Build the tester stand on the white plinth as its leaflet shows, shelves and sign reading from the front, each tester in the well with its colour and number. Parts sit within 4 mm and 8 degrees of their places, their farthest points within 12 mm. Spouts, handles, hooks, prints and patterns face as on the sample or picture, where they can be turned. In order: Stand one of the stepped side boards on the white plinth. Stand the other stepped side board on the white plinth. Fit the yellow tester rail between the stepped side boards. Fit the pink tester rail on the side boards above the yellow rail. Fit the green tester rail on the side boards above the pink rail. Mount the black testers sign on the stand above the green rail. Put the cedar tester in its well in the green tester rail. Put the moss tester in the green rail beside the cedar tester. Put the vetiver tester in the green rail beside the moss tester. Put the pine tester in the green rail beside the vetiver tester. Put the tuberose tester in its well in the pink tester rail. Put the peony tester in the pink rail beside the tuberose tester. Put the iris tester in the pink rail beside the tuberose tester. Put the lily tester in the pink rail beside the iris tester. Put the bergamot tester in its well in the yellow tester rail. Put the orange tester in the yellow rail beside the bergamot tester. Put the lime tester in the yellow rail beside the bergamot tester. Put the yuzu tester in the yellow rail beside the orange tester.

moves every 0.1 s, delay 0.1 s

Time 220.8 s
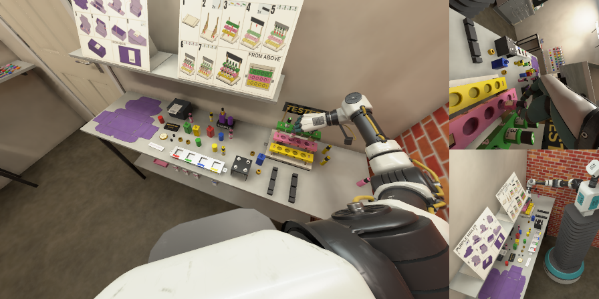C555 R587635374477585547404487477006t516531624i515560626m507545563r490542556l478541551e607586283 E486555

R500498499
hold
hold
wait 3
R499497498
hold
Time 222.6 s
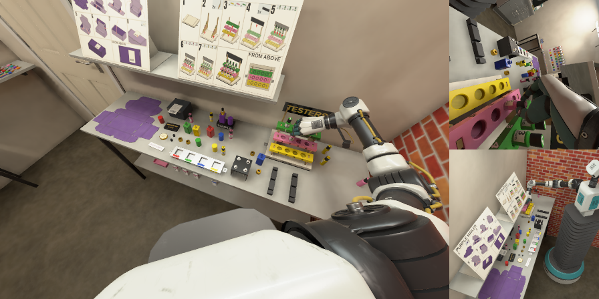C555 R587638373476586546404486477006t515531624i515560626m507545563r490542556l478541551e607587282 E486555

hold
Rt500504499i501495499
Rt501500500i500499500
Rt500498500i500502500
Rt500496500i499504500
Rt500492500i499511499m500500502r500499502l500499501
Rt500492500i500509499m500500504r500499504l500499504
Rt500497500i500505500m500499504l500499503
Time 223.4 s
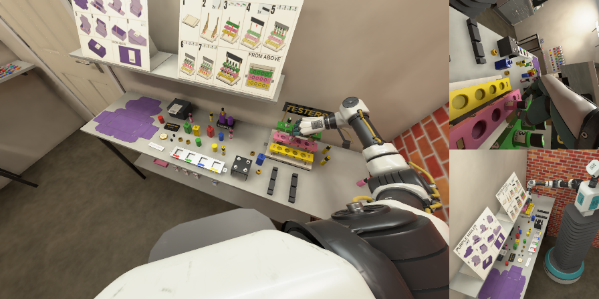C555 R587639373476586546404486477016t515525625i515567626m507545564r490541557l478541552e607587282 E486555

Rt500501500i500501500m499498508r500499506l501499505
R499493499i500499500m499499507l501499504
R499483499m500500502r500499505l501499504
R504477498496504498500m500500502r500500502
R512476496490512494500m500500502r500500502l500500502
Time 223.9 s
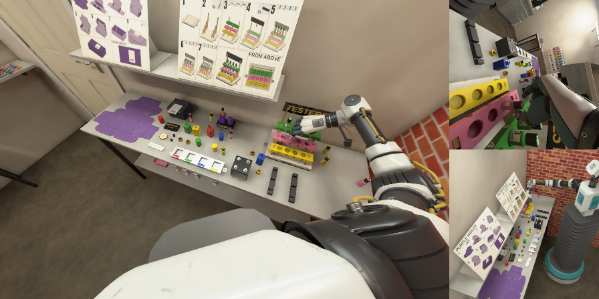C555 R587635373477586546404486478017t515524625i515570625m506543571r490540565l479539558e608586282 E486555

R518482494485521491500
R521488492483525490500
R523494491484527490500m500501501
R525497491484528489500
R524500489485529489500
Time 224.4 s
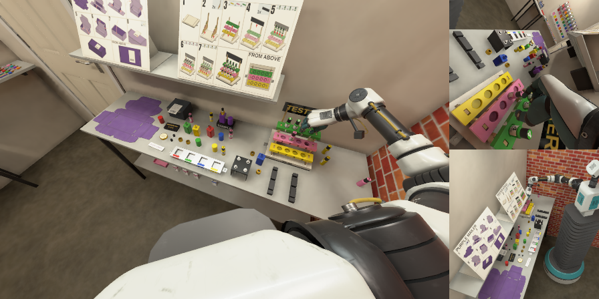C555 R600630368507597522402502522017t515524625i515570625m506543574r490540566l478539560e616572277 E486555

R524501488485530490500
R525502487486530490500
R526502487488530489500
R527504487490531489500
R527505486491532489500
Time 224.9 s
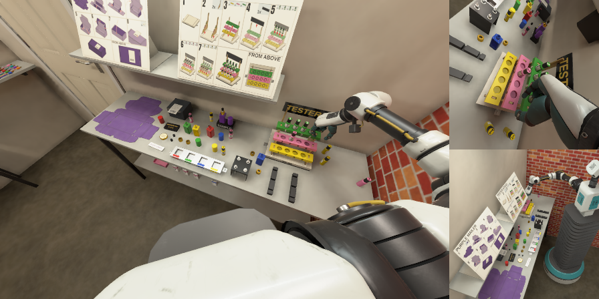C555 R612631362527596494424525560018t515524625i515570625m506544574r490540566l478539560e619564274 E486555

R527506486492532489500
R528507486494532489500
R529508485496533489500
R529508484497533489500
R528507484499533489500
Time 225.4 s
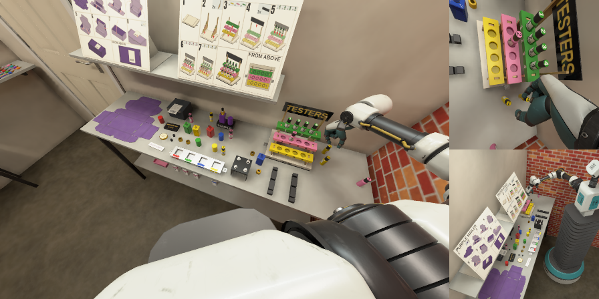C555 R627635354532588466472543586018t515524625i515570625m506544574r490540566l478539560e620560273 E486555

R528508483500533489500
R528506481501532488500
R527507480502532488500
R528506479503532487500
R527507478504532488500
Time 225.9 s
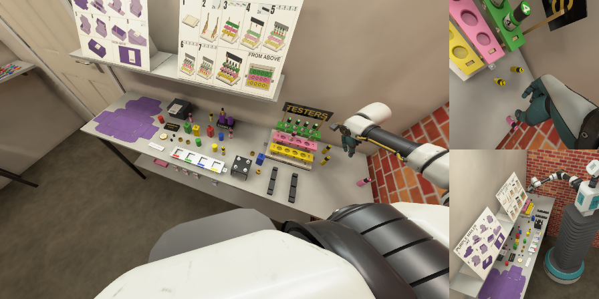C555 R641640346525583451530542586018t515524625i515570625m506544574r490540566l478539560e620563271 E486555

R527506476504532487500
R526506475504531487500
R525506474505531486500
R525506473506531486500
R524507473507531486500
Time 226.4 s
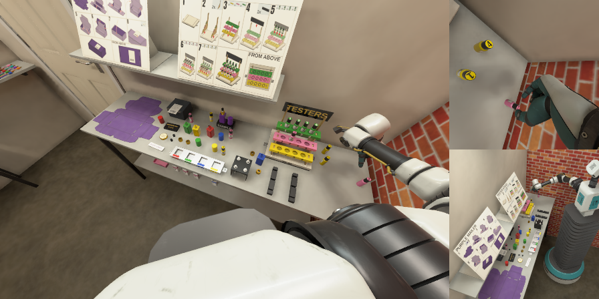C555 R656644333514583447581521554018t515524625i515570625m506544574r490540566l478539560e618575267 E486555

R523508474507529487500
R519510477506525488500
R515512480505521490500
R509513486504514493500
R504511493502507496500
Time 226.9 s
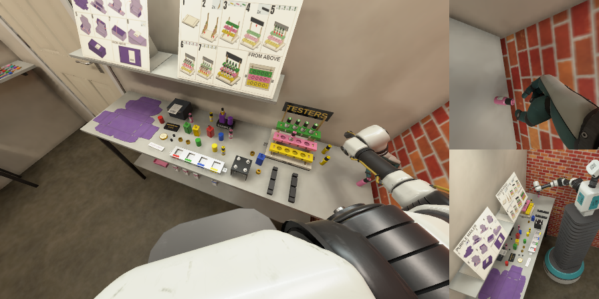C555 R665651323508587451598501518018t515524625i515570625m506544574r490540566l478539560e613586266 E486555

R500508498
hold
hold
hold
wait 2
R499503499500499500500
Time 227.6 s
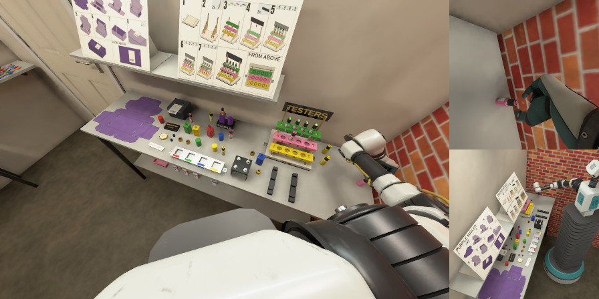C555 R666653322508587451599500516018t515524625i515570625m506544574r490540566l478539560e611589267 E486555

R499508499500498500500
R499513499500497500500
R499513499500496500500
R499511499
R499507499500498500500
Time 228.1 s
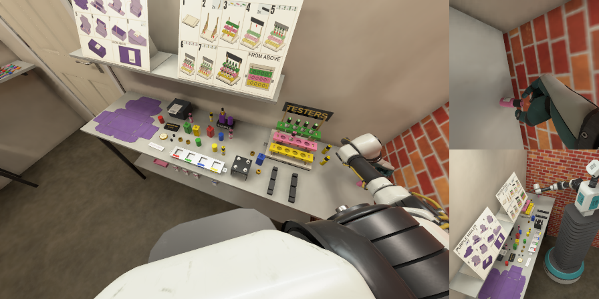C555 R666660322510587451598500521018t515524625i515570625m506544574r490540566l478539560e608594267 E486555

hold
hold
hold
Rt500506500i500495500
hold
Rt500506500i500495500
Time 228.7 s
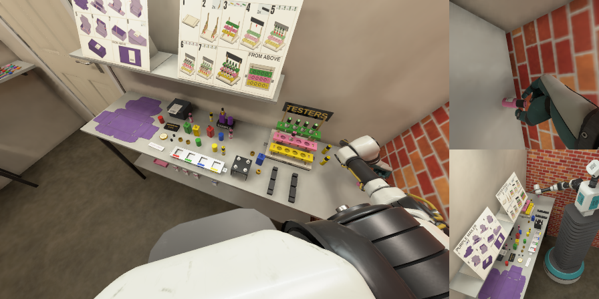C555 R666661322511587451598500521012t515528625i515566626m506544574r490540566l478539560e607595267 E486555

Rt500505500i500495500
Rt499505500i500495500
Rt500505500i501494500
Rt500502499i500497499
Rt501507498i501493498m500500498r500500498l501500498
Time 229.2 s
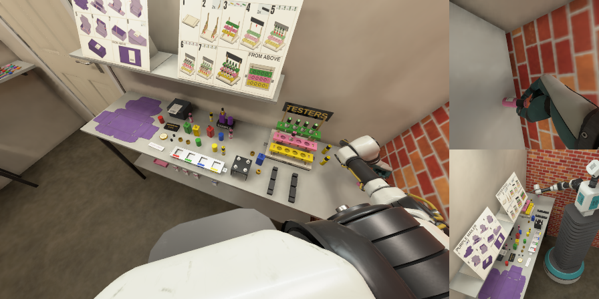C555 R666661322511587451598500521006t515532625i515562626m506544574r490540566l478539560e608595267 E486555

R499497499t501509497i501491497m500500497r500500497
R499488499l501500497
R498477501500499500500t501510497i502491497m500500497r500500497l501500497
R490466509498492501500m500500497r500500497
R478463519496483503500m500500497r500500497l501500498
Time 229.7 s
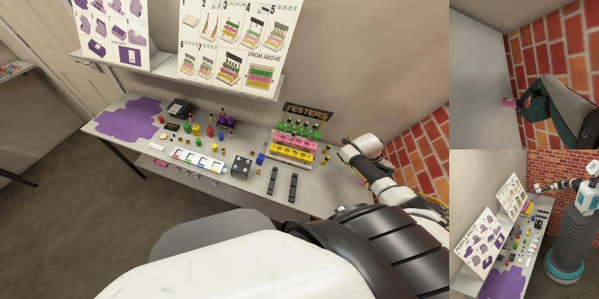C555 R666655322511587451597500523005t515533624i516562626m506544571r490540562l479539556e610591265 E486555

R467467527494474506500m500500497r500500497l500500498
R460475531493468507500
R457480533493466508500m500500497r500501497l500500498
R456483533493466508500
R456484531494466508500m500500497r500501498l500501498
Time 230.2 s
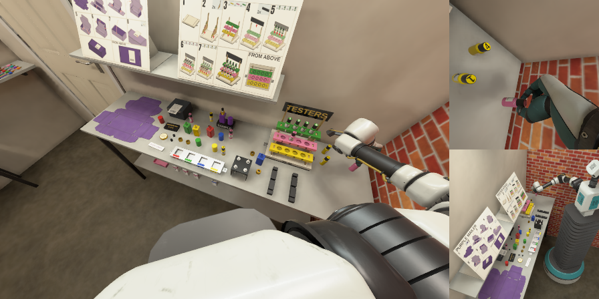C555 R647642339529583452570516569005t515533624i516562625m507544566r490540558l479539553e618574266 E486555

R456485529494465508500
R456485526494466507500m500501497r500501499
R455486525495466508500
R455486523495466508500r499501499l500501499
R456486521495465508500
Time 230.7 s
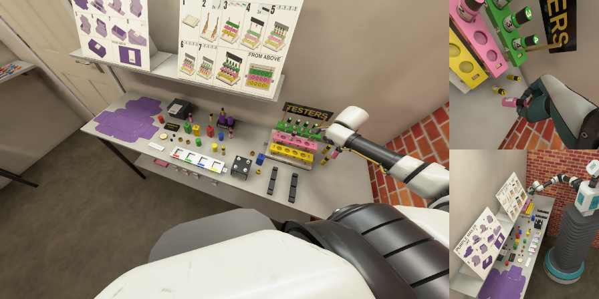C555 R626635352543583466517530594005t515533624i516562625m507545563r490541557l478541552e619571269 E486555

R456487520496465509500
R456487518496465509500r500502499l500501500
R456488516497465509500
R457489514498465508500
R458489511498465508500
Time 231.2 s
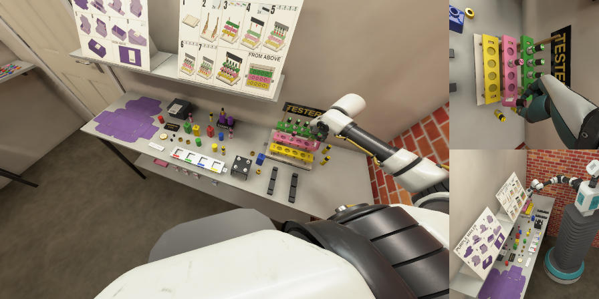C555 R605630362545588488457534584005t515533624i516562625m507545563r490543556l478542551e616577272 E486555

R459490509499465509500
R460490508499465509500
R463491507500465509500
R466493507501465509500
R471494507502466509500t502509498
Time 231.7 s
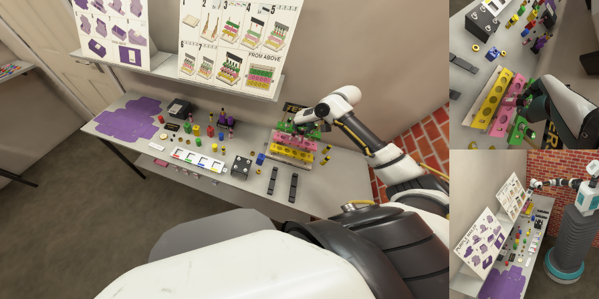C555 R586626367532594511413524543005t515533624i516562625m507545563r490543556l478542551e611584277 E486555

R475496508504466509500
R480497510506465510500
R488500510508466510500
R493502511510467510500
R499504510511469510500
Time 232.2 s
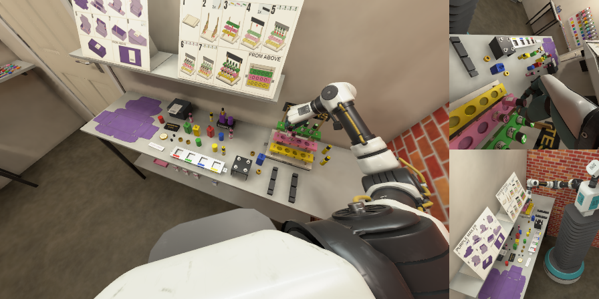C555 R576626373503595532401507489005t517533625i516562625m507545563r490543556l478542551e603590285 E486555

R503507510512471510500
R506512508512475508500
R506515505510481506500
R504515502506489503500
R501513500
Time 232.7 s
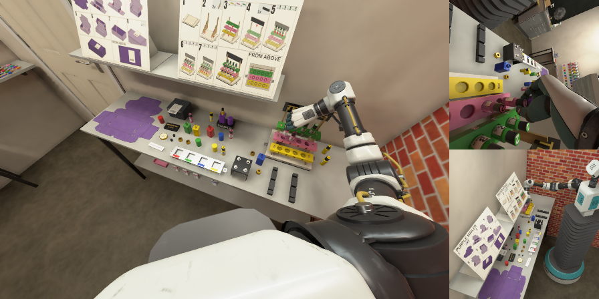C555 R578632377476587544412500453005t517533625i516562625m507545563r490543556l478542551e597592292 E486555

R500507499
hold
hold
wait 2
R499499500500498500500
R499501501500496499500
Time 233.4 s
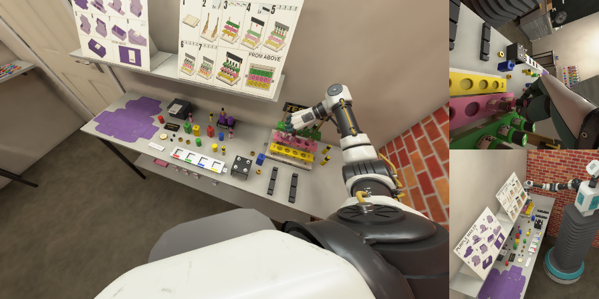C555 R578635377477587544412500453005t517533625i516562625m507545563r490543556l478542551e596593293 E486555

R499505501
R499508500500498499500
R499508499
R499506499
hold
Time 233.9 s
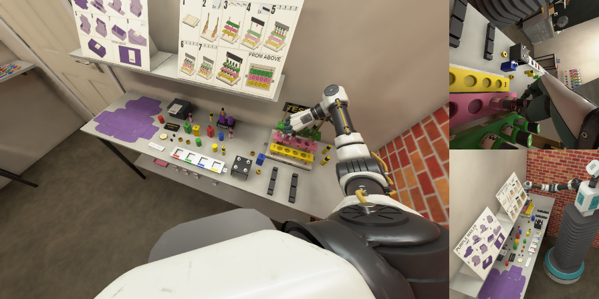C555 R578638378476587543414501449005t517533625i516562625m507545563r490543556l478542551e593594295 E486555

R499500499
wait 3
Rt500505499i500495499
Rt501500500i500499500
Rt500498500i500502500
Rt500496500i500504500
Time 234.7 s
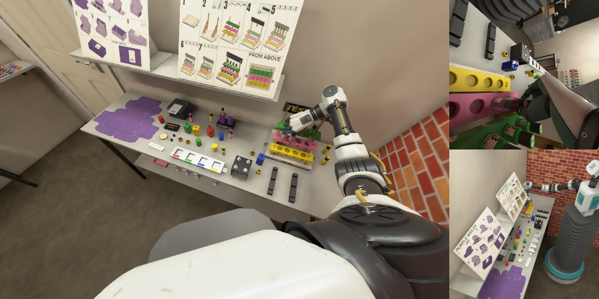C555 R578639378476587543414501449007t516532625i516563626m507545563r490543556l478542551e592594296 E486555

Rt500491500i500508500m500500502r500499502l500499501
Rt500493500m500498507r500496504l501498505
Rt499495500i499503500m500498507r500499505l500499503
R499498498m500499507r500499503l501498505
Rm500500505r500501504l501499504
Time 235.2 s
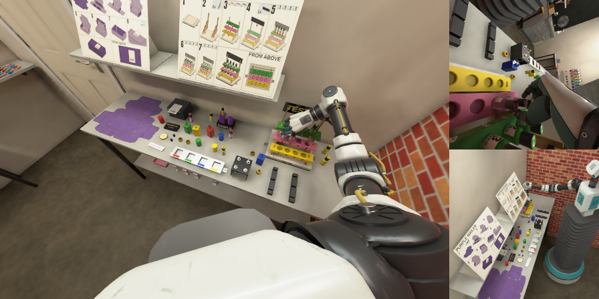C555 R578639378476587543414501449017t516525625i516570626m507543568r490541559l478540554e592594295 E486555

Rm500501503
R499493499m500500502r500501503
R499483499m500500502r500500502l500500502
R495476499499506499500t500501500
R487475497495516496500r500499501
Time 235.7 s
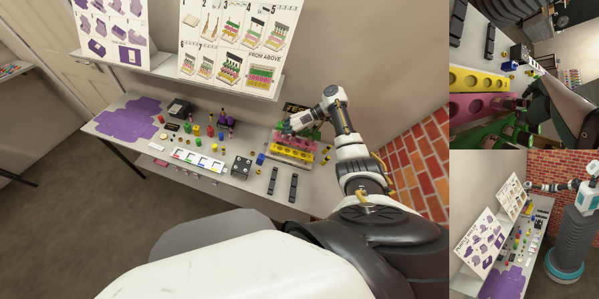C555 R578637378476587543414501449018t515524625i515570626m507543573r490542564l479539559e593594295 E486555

R480482496493526494500r500499501
R476489496493531494500
R475497497494534496500r500499501
R476501497495535497500
R478504496497535498500
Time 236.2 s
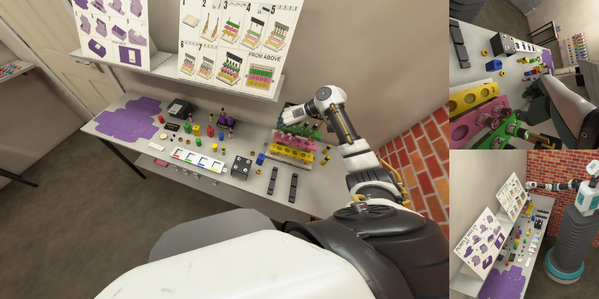C555 R569630377504592538400506495017t515525625i515570626m507543574r490540566l478539560e598597285 E486555

R479506495500535500500
R481508494502535502500
R483508493503536503500
R486508492504535503500
R488508492506534504500
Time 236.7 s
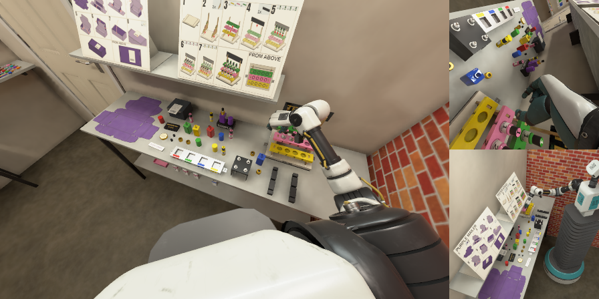C555 R561634374522593530415504552017t515525625i515570626m507543574r490540566l478539560e589611274 E486555

R490508491506530504500
R492506492505525504500
R494504494504519503500
R496503495503513502500
R498501497502508501500
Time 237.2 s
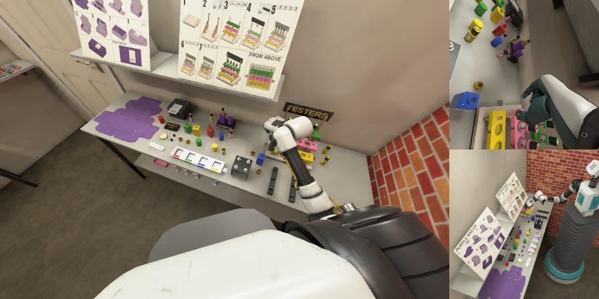C555 R558638371528592526445493583017t515525625i515570626m507543574r490540566l478539560e574622266 E486555

hold
R499499500
hold
hold
hold
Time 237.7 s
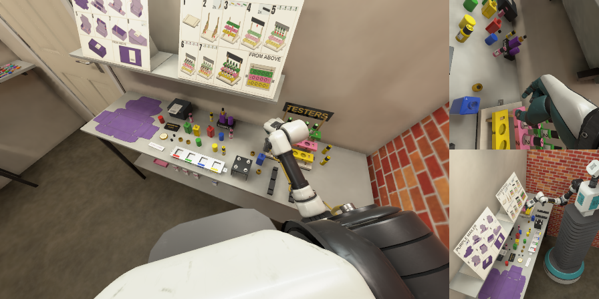C555 R557638370529592526449492586017t515525625i515570626m507543574r490540566l478539560e572623266 E486555

hold
R499499500
hold
hold
R499499500
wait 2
B501501501
B505506511
B514516528
B522527544
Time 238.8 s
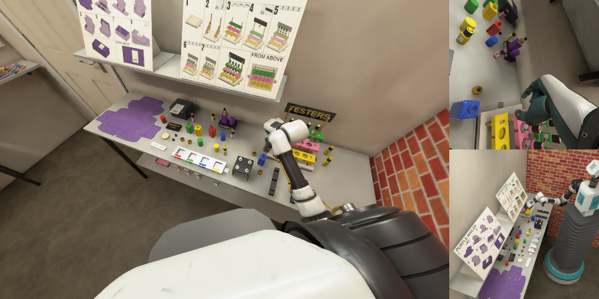C555 R556638371528592527449491585017t515525625i515570626m507543574r490540566l478539560e569623267 E486555

B528534555
B529535558
B526531552
B519523537
B509511519
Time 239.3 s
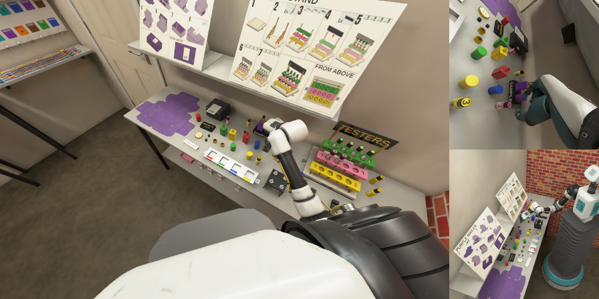C555 R559639369529592526449493586017t515525625i515570626m507543574r490540566l478539560e575623263 E486555

B506505513
B513509523
B525518540
B533525554
B537528559
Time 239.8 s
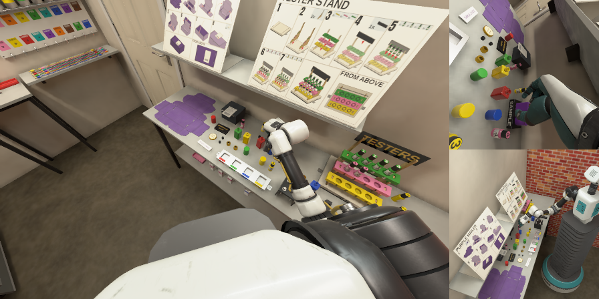C555 R556638372528592527449491585017t515525625i515570626m507543574r490540566l478539560e567624269 E486555

B534526554
B526520542
R506497492 B514510524
hold
hold
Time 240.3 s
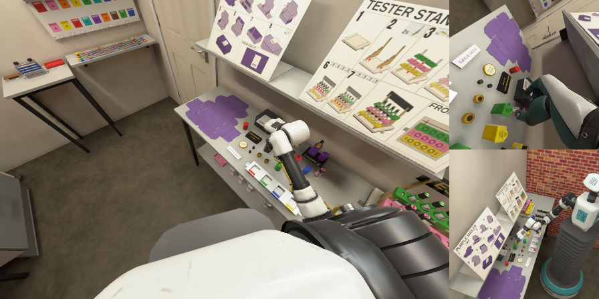C555 R559639368529592526449492586017t515525625i515570626m507543574r490540566l478539560e576623262 E486555

R502499500500500500500
hold
hold
R495499502
hold
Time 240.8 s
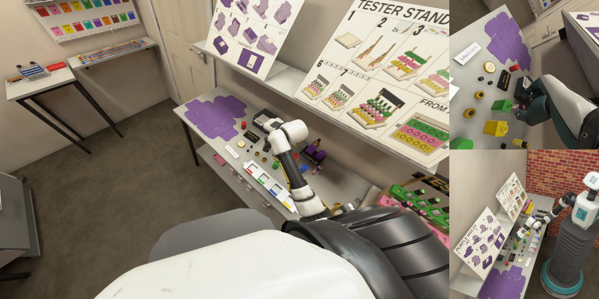C555 R557639370529592526449492586017t515525625i515570626m507543574r490540566l478539560e571623266 E486555

hold
hold
R502500504500506501500
R505501511501513502500
R510503519501522503500
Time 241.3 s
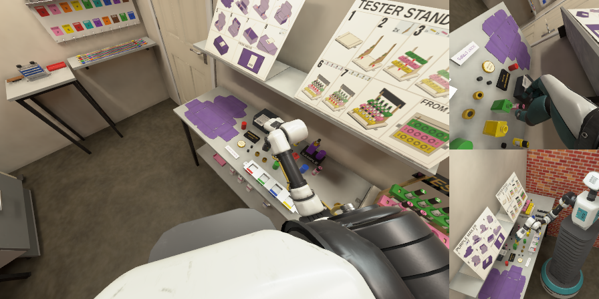C555 R558639372530592525453492588017t515525625i515570626m507543574r490540566l478539560e571624266 E486555

R514505524502529503500
R516506528502534504500
R517507529502536504500
R517507528503536503500
R517508527503536502500
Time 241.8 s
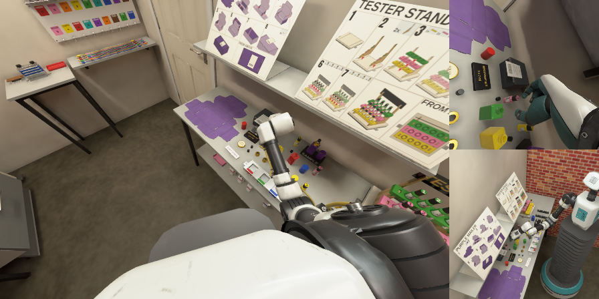C555 R567643385532594509510487599017t515525625i515570626m507543574r490540566l478539560e555623281 E486555

R516509526503536502500
R515510524504534501500
R512512519504529501500
R510514514503523500500
R506514508502514500500
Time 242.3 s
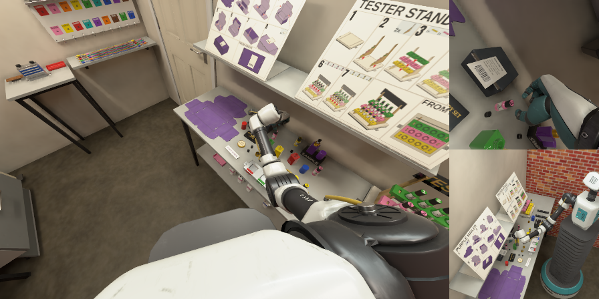C555 R574649395531595497559484579017t515525625i515570626m507543574r490540566l478539560e546615297 E486555

R502512502
R500506499
hold
hold
hold
R499499499
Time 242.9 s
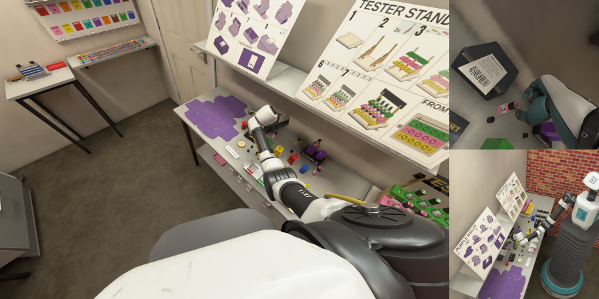C555 R575653396531595496562483576017t515525625i515570626m507543574r490540566l478539560e545614299 E486555

hold
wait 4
R500497498
hold
hold
hold
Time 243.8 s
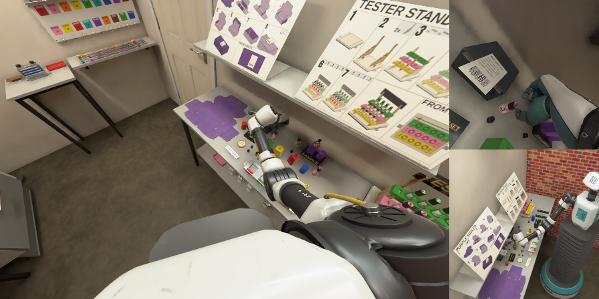C555 R575653396531595496562483576017t515525625i515570626m507543574r490540566l478539560e545614298 E486555

R500503499
R500509499
R500513499500499500500
R500513500
R500510499
R500506499
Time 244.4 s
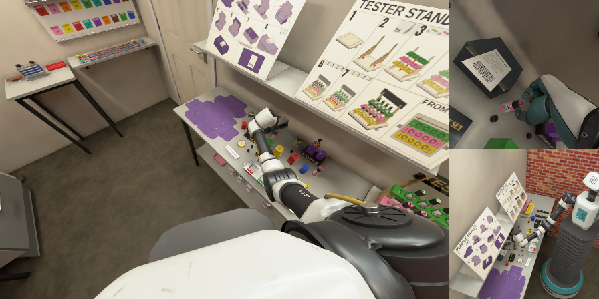C555 R576659396531595496562483577017t515525625i515570626m507543574r490540566l478539560e545614298 E486555

R499502499
R499500499
hold
R499498499500500501500
hold
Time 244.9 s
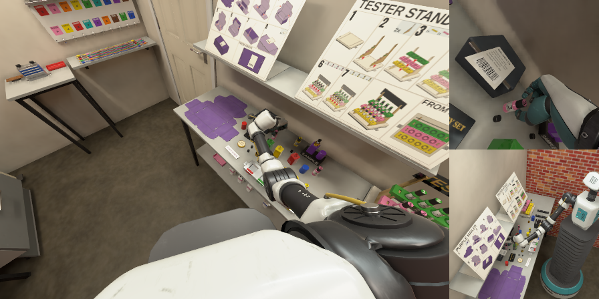C555 R575661396531595496562483577017t515525625i515570626m507543574r490540566l478539560e545614298 E486555

hold
hold
Rt499506500i500494500
hold
Rt500506500i501494500
Rt501506500i501493500
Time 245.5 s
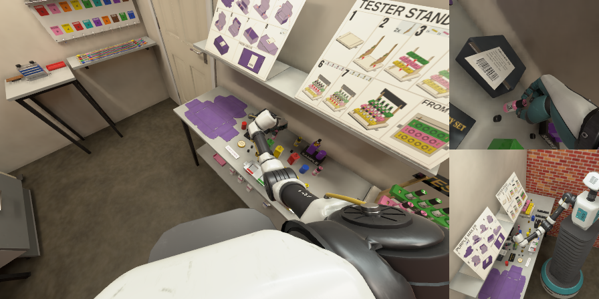C555 R575660396530595496562484577009t515530625i515564626m507543574r490540566l478539560e545614298 E486555

Rt501506500i501494500
Rt500502499i500498499
Rt501506498i501494498m500500499r500500499l500500499
Rt501510496i501490496m500500497r500500497l501500497
R500493499t501510497i501491497
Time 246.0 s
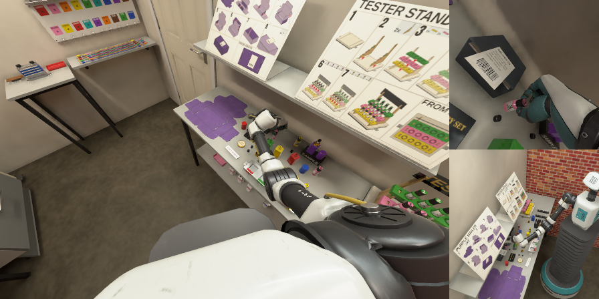C555 R575661396530595496562484577005t515532625i516562626m507543573r490540565l478539559e545614298 E486555

R499484499i501491497m500500497r500500497
R501474494501498500500m500500497r500500497l501500497
R505465486502494500500m500500497
R509464475502489501500m500500497r500500497
R512468466503485501500m500500497r500500497l500500498
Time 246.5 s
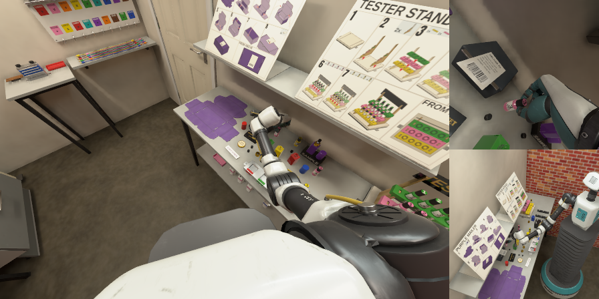C555 R577649392530595500556482581005t515532624i515561625m507544569r490540561l479539555e551618292 E486555

R512474459503482501500
R512477455503479501500m500500497r500501498l500500498
R510478451502477501500
R507481450500477500500m500500497r500501499l500501498
R503483453499478499500
